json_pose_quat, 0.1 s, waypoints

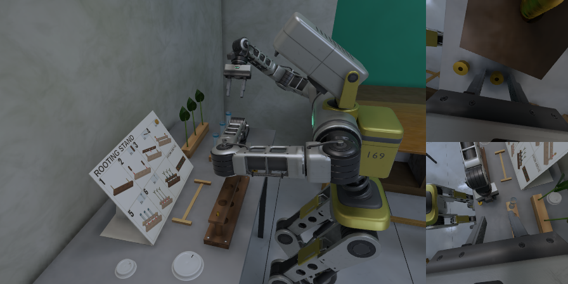R 420 -225 286, 0 57 -82, 100 0 0, 48. L 374 -71 14, 0 0 -100, 99 16 0, 48. Base. Camera 171 854 722, 27 -81 -52, -96 -29 -4
{"right": {"position": [0.420, -0.225, 0.286], "rotation": [0.212, -0.675, -0.674, -0.214], "gripper": 0.048}, "left": {"position": [0.374, -0.071, 0.014], "rotation": [0.001, -0.648, -0.762, 0.002], "gripper": 0.048}, "base": [0.000, 0.000, 0.000]}

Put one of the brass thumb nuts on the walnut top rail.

{"right": {"rotation": [0.214, -0.678, -0.669, -0.216]}, "left": {"gripper": 0.000}}
